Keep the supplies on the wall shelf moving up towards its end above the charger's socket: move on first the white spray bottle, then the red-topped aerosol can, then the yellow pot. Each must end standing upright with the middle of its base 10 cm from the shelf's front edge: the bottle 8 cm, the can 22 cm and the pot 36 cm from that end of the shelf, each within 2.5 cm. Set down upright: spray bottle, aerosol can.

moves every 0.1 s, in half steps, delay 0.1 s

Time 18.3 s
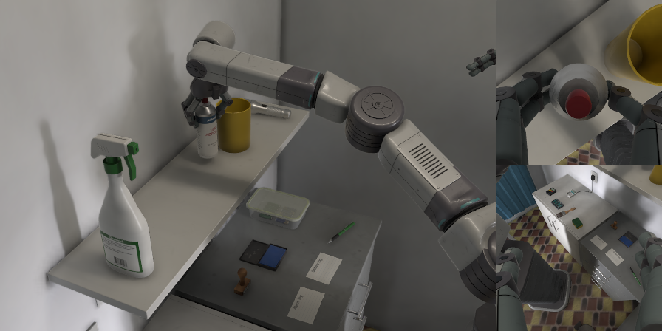C533 R643627532428560464456501590126t500425646i512574647m488574647e749660529 L469655541484593532589500545045t500532645i512470646m488469647e562619473

L480492412500474500500
L477492410498470499500
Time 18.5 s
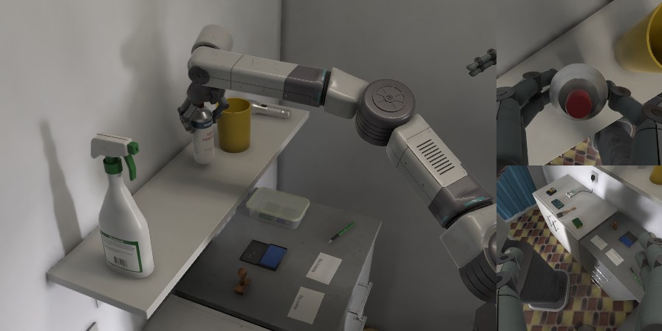C533 R643627531428560464456501590126t500425646i512574647m488574647e749660529 L467655532481593531585500553045t500532645i512470646m488469647e566616473

L476494411498470499500
L475494409499466502500
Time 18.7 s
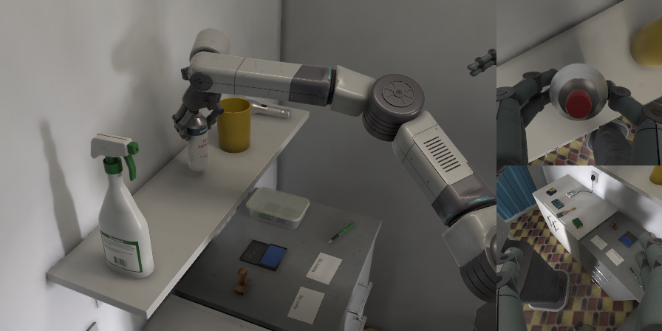C533 R643627531428560464456500590126t500425646i512574647m488574647e749660529 L464654522478593528579500562045t500532645i512470646m488469647e567615473

L477496410499466502500
L477496410500466500500
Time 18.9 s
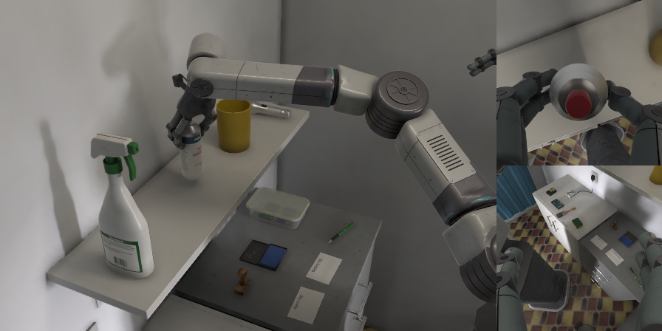C533 R643627531428560464456501590126t500425646i512574647m488574647e749660529 L461654512474593525570500572045t500532645i512470646m488469647e569614474

L477496410500468500500
L477498410498468499500
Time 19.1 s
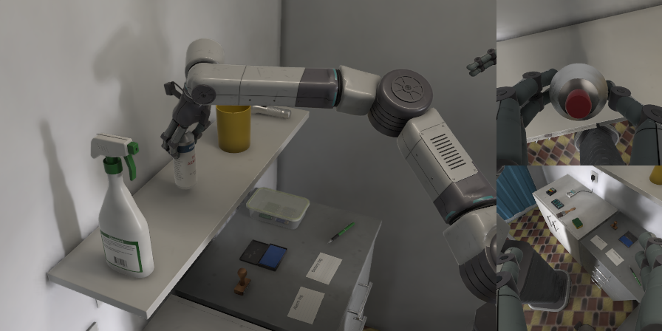C533 R643627532428560464456501590126t500425646i512574647m488574647e749660529 L458654503471593522560500580045t500532645i512470646m488469647e569613473

L475498409498472499500
L474500410500478500500
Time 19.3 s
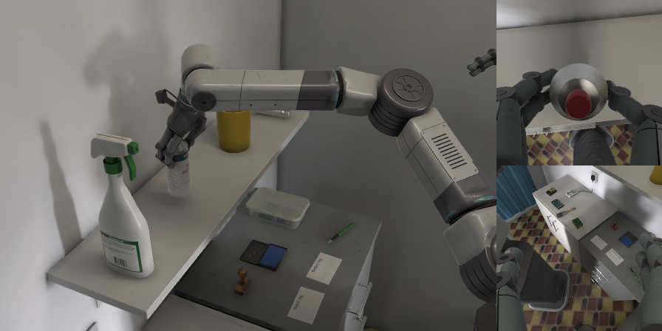C533 R643627531428560464456500590126t500425646i512574647m488574647e749660529 L455654493469593518551500586045t500532645i512470646m488469647e568613472

L478504420499486502500
L484512433500492500500
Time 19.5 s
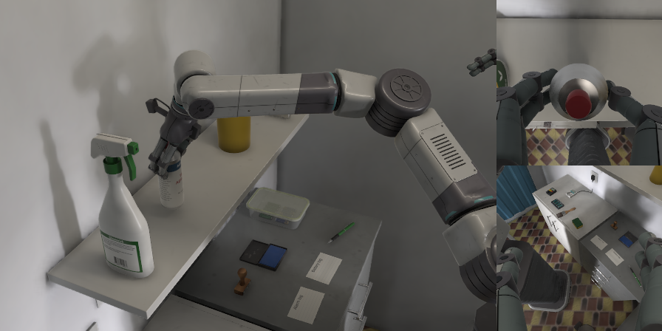C533 R643627531428560464456500590126t500425646i512574647m488574647e749660529 L452655483468593516544500590045t500532645i512470646m488469647e566612471

L491522457
L498530480
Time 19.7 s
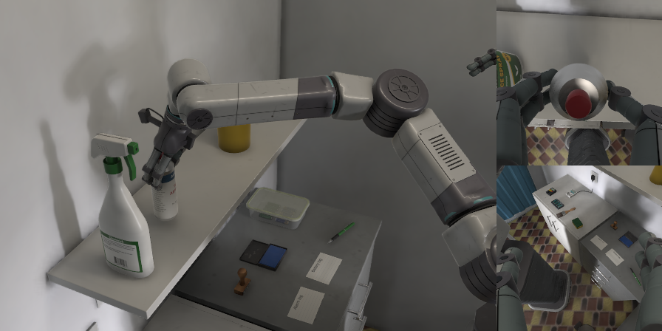C533 R643627531428560464456500590126t500425646i512574647m488574647e749660529 L450657477468593516542499591045t500532645i512470646m488469647e565612471

L503528495
L504518498499500502500
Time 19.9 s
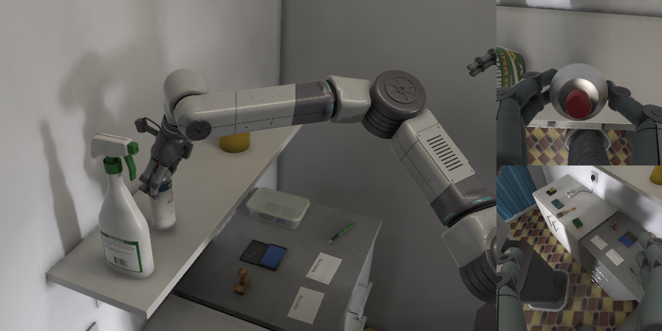C533 R643627531428560464456500590126t500425646i512574647m488574647e749660529 L450661476468593516542499591045t500532645i512470646m488469647e565613471

L504504498
hold
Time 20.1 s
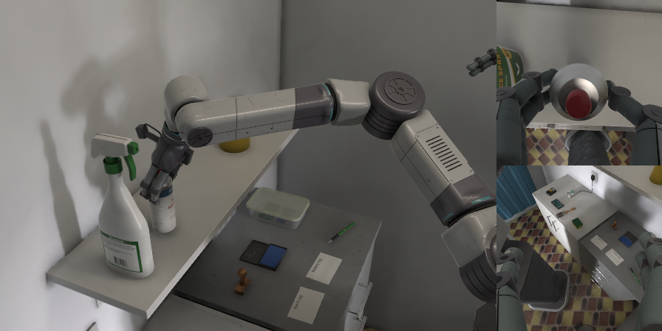C533 R643627532428560464456501590126t500425646i512574647m488574647e749660529 L450662476467593515542500591045t500532645i512470646m488470647e565614472

L504500498
hold
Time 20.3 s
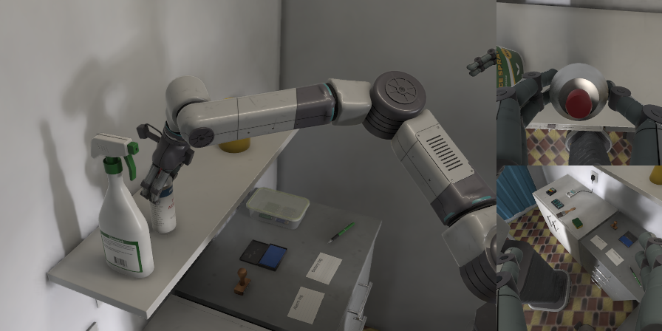C533 R643627532428560464456500590126t500425646i512574647m488574647e749660529 L450662476467593515542500591045t500532645i512470646m488470647e566614472

Lt500488497i500509498m500509498
L501500498t500496499i500503499m500503499
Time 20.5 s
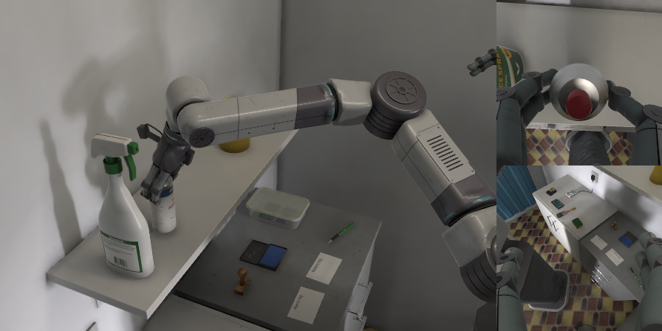C533 R643627531428560464456500590126t500425646i512574647m488574647e749660529 L450662476467593515542500591045t500532645i512470646m488469647e566614472

L501498498t500501500i500499500m500499500
Lt500501500i500499500m500499500
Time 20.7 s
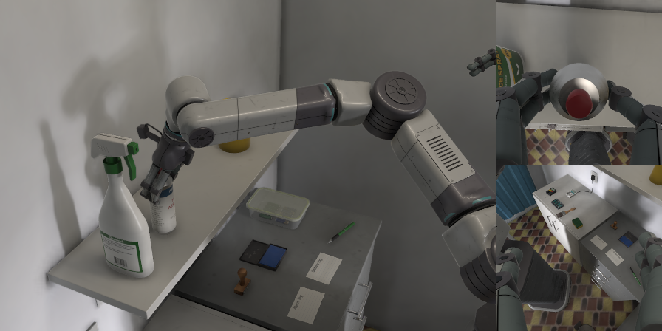C533 R643627532428560464456501590126t500425646i512574647m488574647e749660529 L450662476467593515542500591047t500533645i512469646m488469646e565614472

L502496497t500501500i500498500m500498500
L502494497t500502500i500498500m500498500
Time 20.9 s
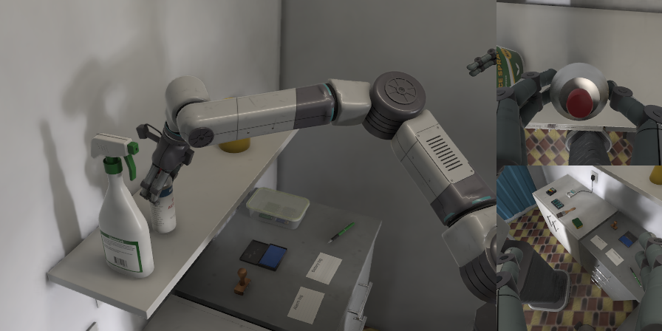C533 R643627532428560464456501590126t500425646i512574647m488574647e749660529 L450663476467593515542500591049t500534645i512468646m488468646e565614472

L504490498t500505500i500494500m500494500
L505476499t500511500i500489500m500489500
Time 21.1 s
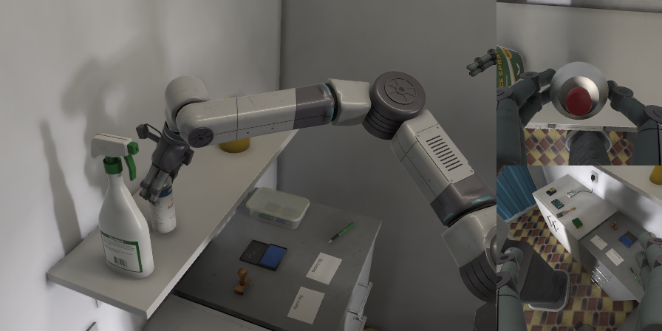C533 R643627531428560464456501590126t500425646i512574647m488574647e749660529 L450662475467593515542500591053t500536645i512466646m488466646e565614472

L509458496t500515500i500485500m500485500
L520434491t500517500i500482500m500483500
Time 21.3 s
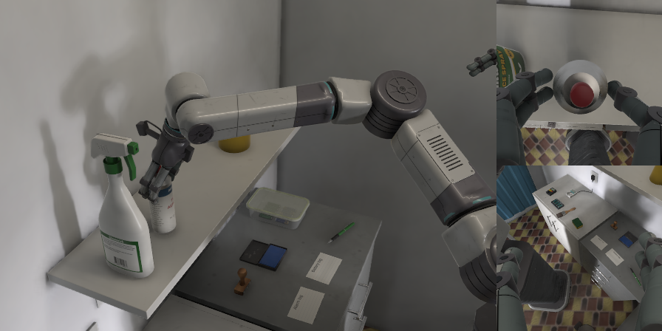C533 R643627531428560464456501590126t500425646i512574647m488574647e749660529 L450658475467593515542500591070t500545645i512458647m488457647e566612471

L531418486t500517500i500482500m500482500
L539418493500502500500t500518500i500482500m500482500
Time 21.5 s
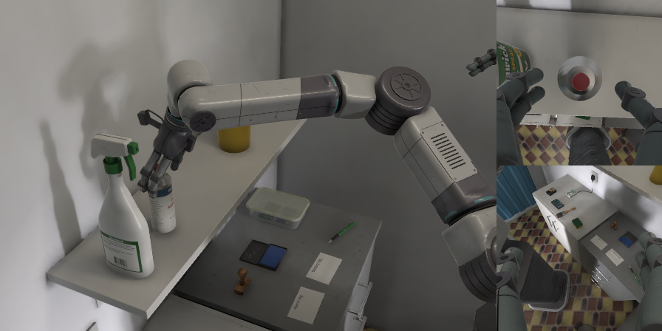C533 R643627531428560464456501590126t500425646i512574647m488574647e749660529 L453650474467593515543500590092t500555646i512446647m488446647e568609470

L543430509500504500500t500515501i500483500m500484500
L543456542500508500500t500509500m500489499
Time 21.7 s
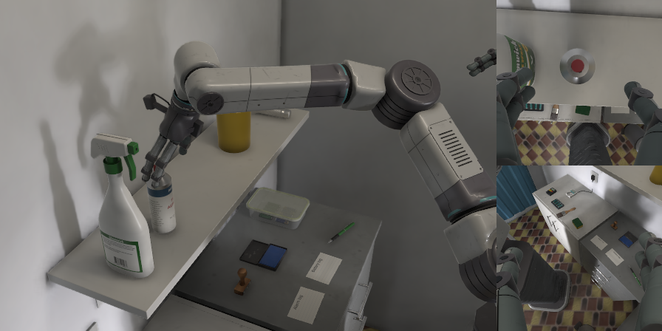C533 R643627531428560464456500590126t500425646i512574647m488574647e749660529 L458642475467593516544500590115t500567646i512435647m488435647e572606470

L542480571500512500500t500506500e531496511
L540496589500514500500m500498500
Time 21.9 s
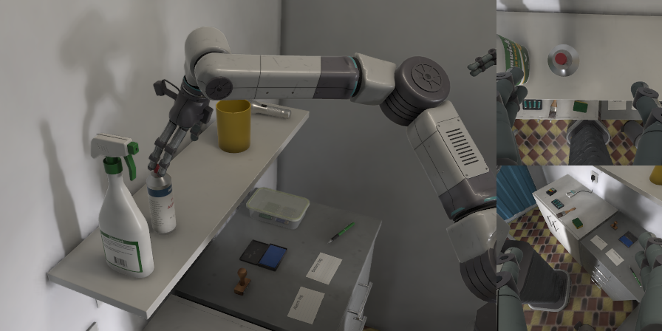C533 R643627531428560464456500590126t500425646i512574647m488574647e749660529 L462640483468593517548500588123t500570646i512430647m488430646e575606471

L540502593502516501500t500501499
L540504593502518501500
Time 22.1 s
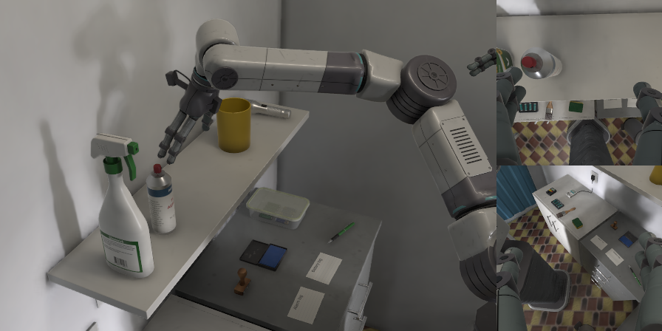C533 R643627532428560464456501590126t500425646i512574647m488574647e749660529 L467640493469593519553500585126t500572646i512429647m488429647e579607473

L540502593502520501500
L541500592503520502500
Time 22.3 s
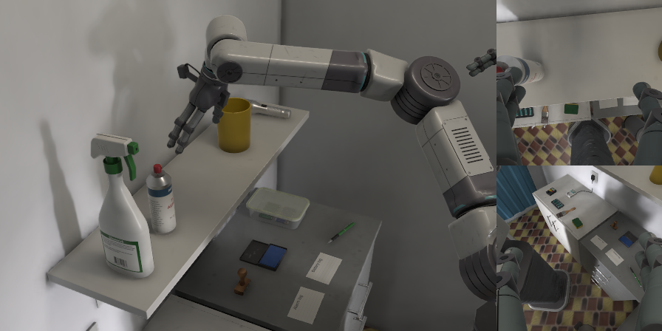C533 R643627532428560464456501590126t500425646i512574647m488574647e749660529 L471641504470593522559500581125t500571645i512429647m488429647e581608475

L540502589503520502500
L542502594502520501500
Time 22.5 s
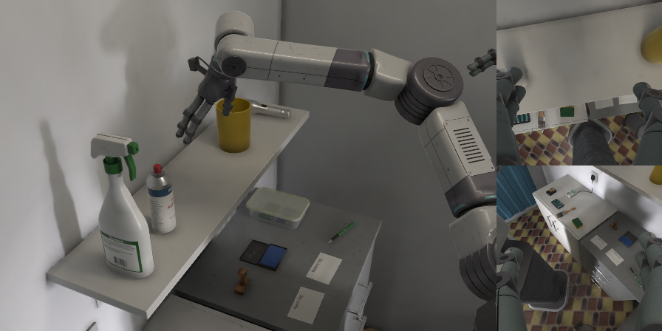C533 R643627531428560464456500590126t500425646i512574647m488574647e749660529 L475641515471592525565500576125t500571645i512429647m488429647e584609476

L538502592502518501500
L539502595503518502500
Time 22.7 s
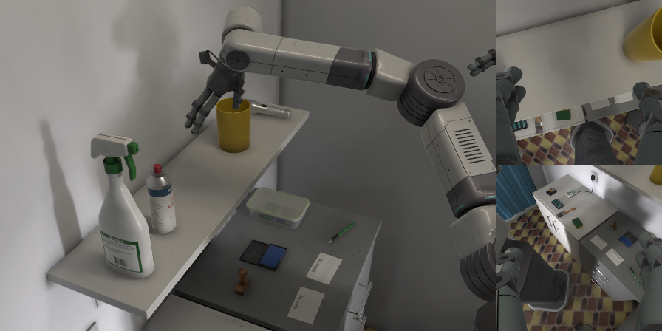C533 R643627531428560464456500590126t500425646i512574647m488574647e749660529 L479642523472592527569500572125t500571645i512429647m488429647e584610476

L538504592502518501500
L540504593502518501500
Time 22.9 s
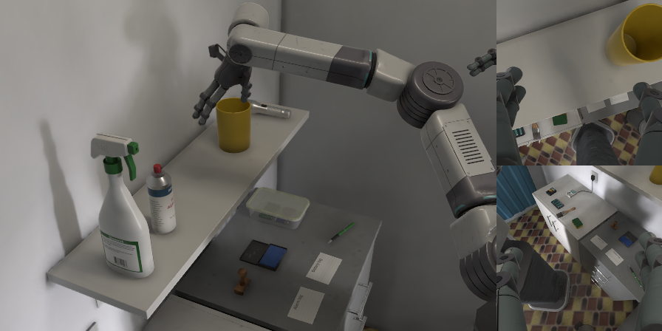C533 R643627532428560464456500590126t500425646i512574647m488574647e749660529 L484643536474592529575500566125t500571645i512429647m488429647e584613478

L536506589502514501500
L531516588502512501500
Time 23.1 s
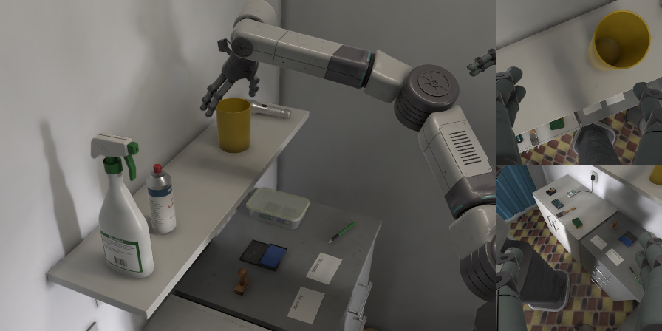C533 R643627532428560464456500590126t500425646i512574647m488574647e749660529 L488643546475592531578500562125t500571645i512429647m488429647e582615479

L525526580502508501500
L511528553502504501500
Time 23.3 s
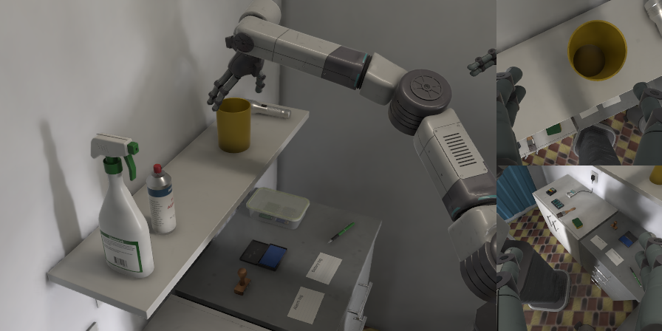C533 R643627532428560464456500590126t500425646i512574647m488574647e749660529 L491646556476592532580501559125t500571645i512429647m488429647e579618479

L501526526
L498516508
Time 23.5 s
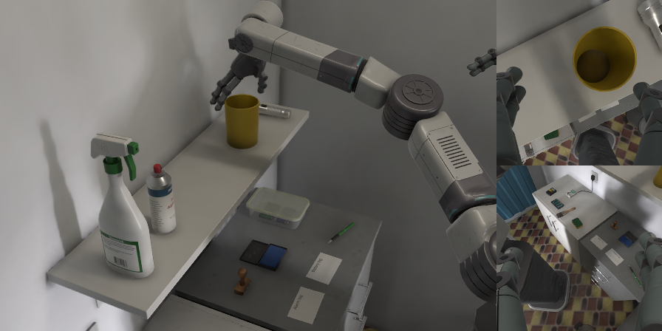C533 R643627532428560464456501590126t500425646i512574647m488574647e749660529 L491650560476592532581501559125t500571645i512429647m488429647e577620480

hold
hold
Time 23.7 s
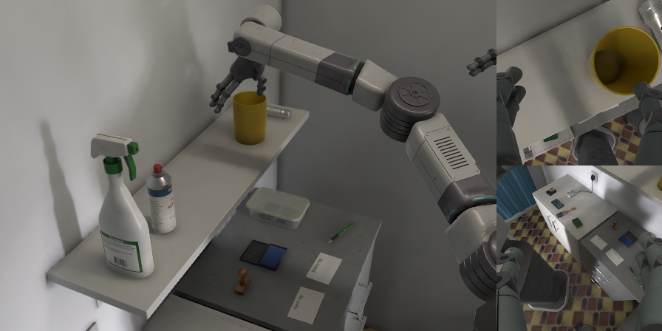C533 R643627532428560464456501590126t500425646i512574647m488574647e749660529 L491651560476592532581500559125t500571645i512429647m488429647e577620480

hold
hold
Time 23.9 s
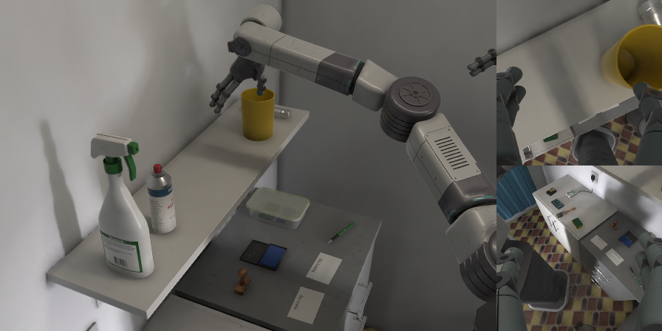C533 R643627531428560464456500590126t500425646i512574647m488574647e749660529 L491650560476591532581500559125t500571645i512429647m488429647e577620480

L513496505502500501500
L523496516503500502500
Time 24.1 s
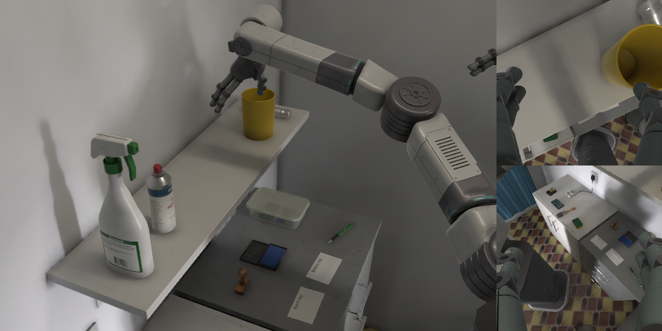C533 R643627532428560464456500590126t500425646i512574647m488574647e749660529 L492650560476591533581500559125t500571645i512429647m488429647e578620480

L539494528505500503500
L550494534505500503500
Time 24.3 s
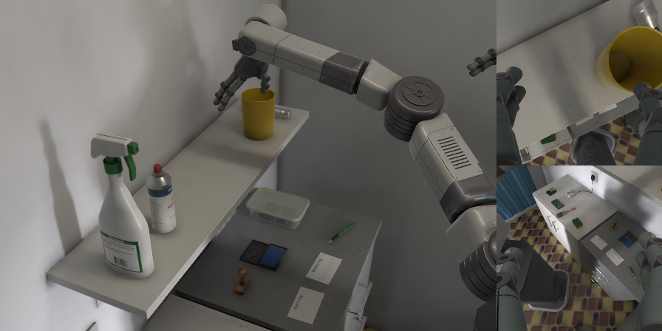C533 R643627532428560464456501590126t500425646i512574647m488574647e749660529 L494650563475591534581500559125t500571645i512429647m488429647e579620481

L555492537505500503500
L550494537505500503500
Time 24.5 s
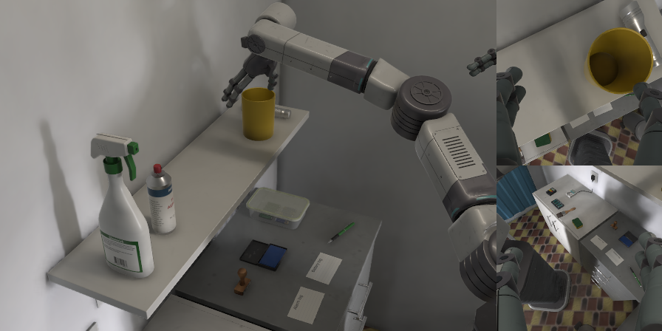C533 R643627532428560464456501590126t500425646i512574647m488574647e749660529 L501649568474589536581500559125t500571645i512429647m488429647e585621482

L539496528503500502500
L525496517503500502500
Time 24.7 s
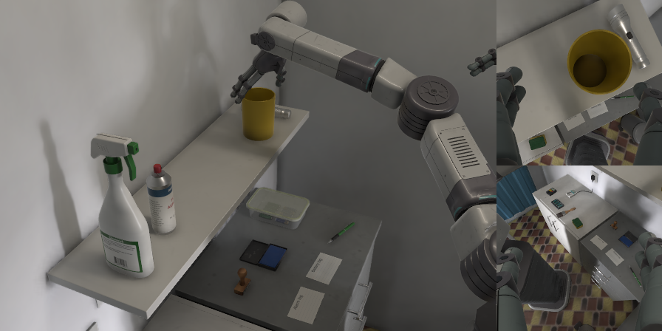C533 R643627532428560464456500590126t500425646i512574647m488574647e749660529 L505649572473589537581500559125t500571645i512429647m488429647e586621483

L510496506502500501500
hold
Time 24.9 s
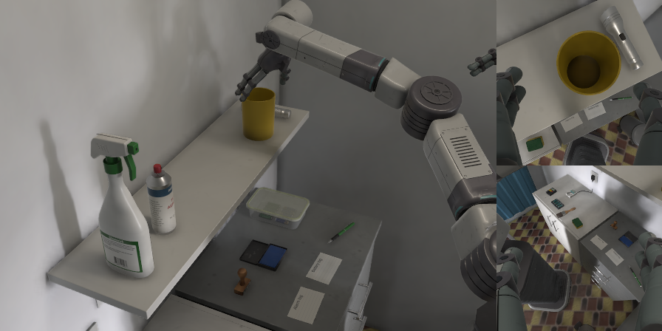C533 R643627532428560464456500590126t500425646i512574647m488574647e749660529 L507649574472588538581500559125t500571645i512429647m488429647e588622483

hold
hold
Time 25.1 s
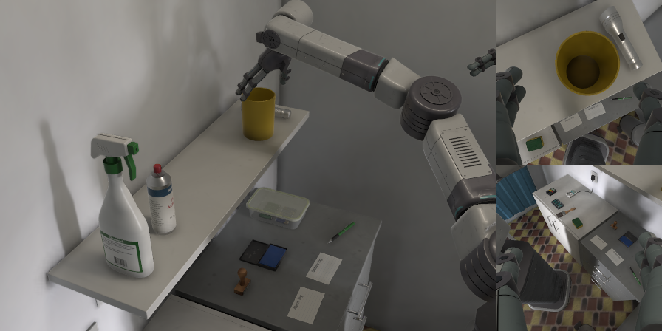C533 R643627532428560464456500590126t500425646i512574647m488574647e749660529 L507649574472588538581500559125t500571645i512429647m488429647e588622483

hold
hold
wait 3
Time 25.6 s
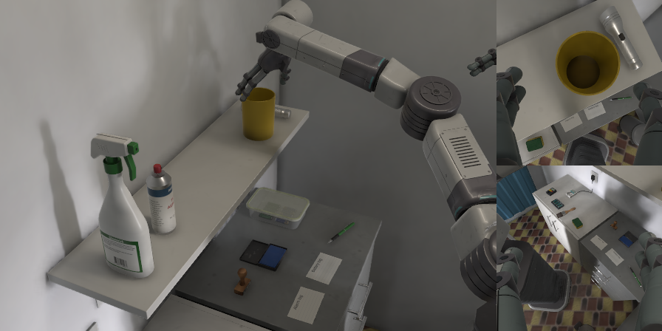C533 R643627532428560464456500590126t500425646i512574647m488574647e749660529 L507649574473588538581500559125t500571645i512429647m488429647e588622483

L501508503t500494501i500505500m500505500
L502522513
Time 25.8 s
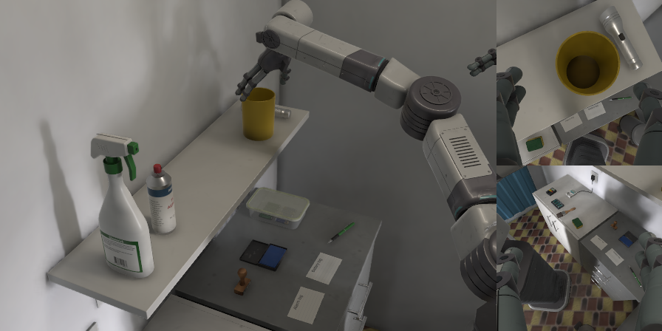C533 R643627532428560464456500590126t500425646i512574647m488574647e749660529 L507650574472588538581500559122t500570645i512431647m488431647e588622483

L497540521t500495500i500504500m500504500
L491552527i500504500m500504500
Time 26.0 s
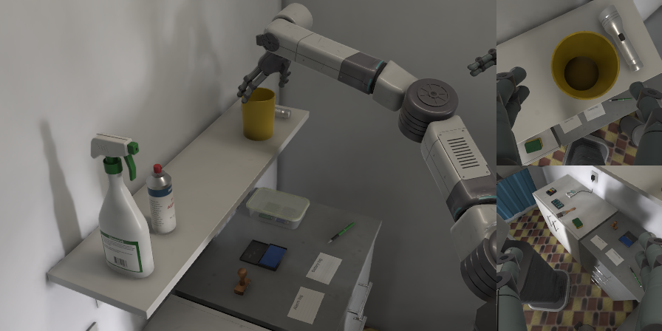C533 R643627532428560464456500590126t500425646i512574647m488574647e749660529 L507654577473588538581500559114t500566646i512434647m488434647e586624484

L487552522t500498500i500504500m500504500
L486542515t500498500
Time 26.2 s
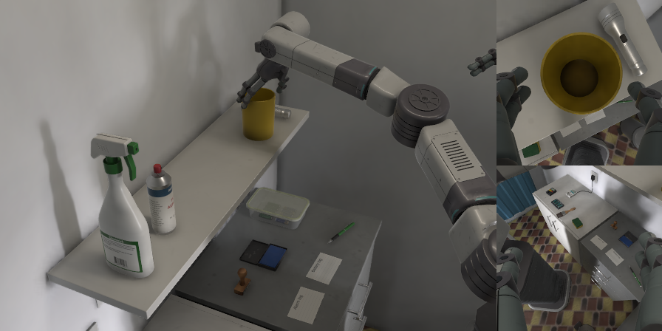C533 R643627532428560464456501590126t500425646i512574647m488574647e749660529 L506660580473589538581500559111t500565646i512437647m488437647e582628484

L489528507t500499501i500501500m500501500
L496518502t500494502i500505501m500505501
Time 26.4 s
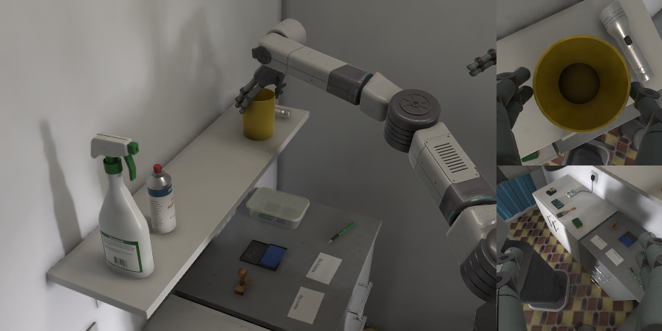C533 R643627532428560464456501590126t500425646i512574647m488574647e749660529 L504663582473589538581500559108t500564646i512438647m488438647e580629484

L499508497t500501500i500499500m500500499
Lt500495500i500504500m500504500
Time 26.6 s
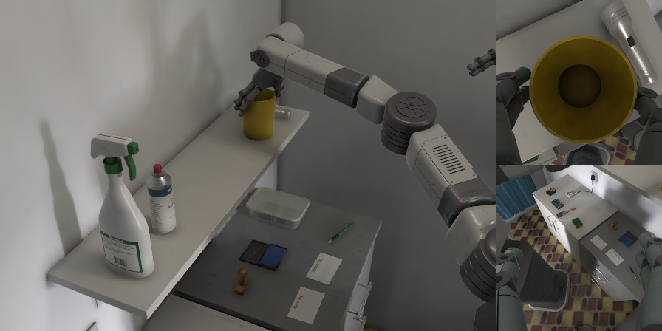C533 R643627531428560464456500590126t500425646i512574647m488574647e749660529 L504665582473588538581500559104t500561647i512440647m488440647e579631484

Lt500501498i500498499m500498499
Lt500501499
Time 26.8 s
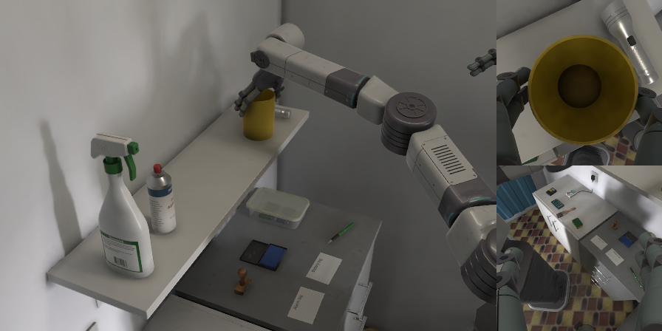C533 R643627532428560464456500590126t500425646i512574647m488574647e749660529 L504665582473588538581500559103t500561646i512440647m488440647e579631484

Lt500500499i500501499m500502499
Lt500495500i500504500m500505500
Li500505500m500506500
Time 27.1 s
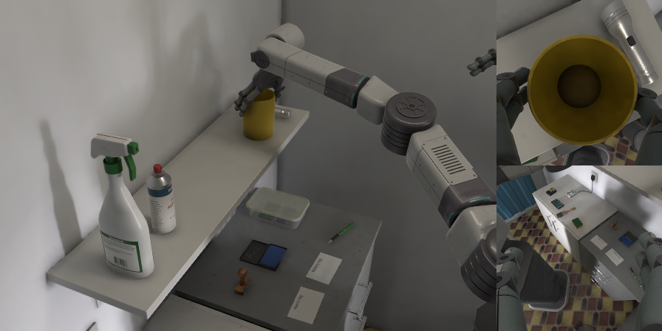C533 R643627532428560464456500590126t500425646i512574647m488574647e749660529 L504665582473588538581500559103t500561645i512441647m488441646e579631484

Lt500496500i500505500m500506500
Li500505500m500506500
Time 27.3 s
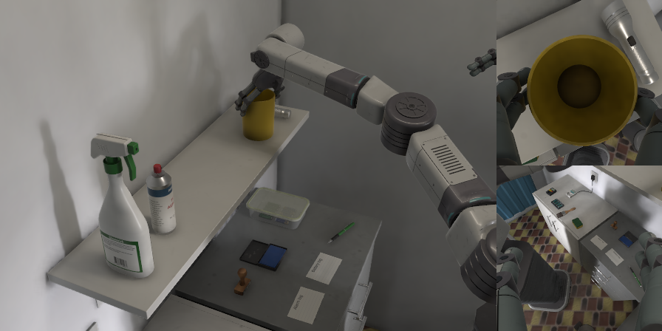C533 R643627532428560464456501590126t500425646i512574647m488574647e749660529 L504665582473588538581500559095t500557646i512444647m488446646e579631484

Lt500498500i500505500m500506500
Lt500498500i500505500m500506500
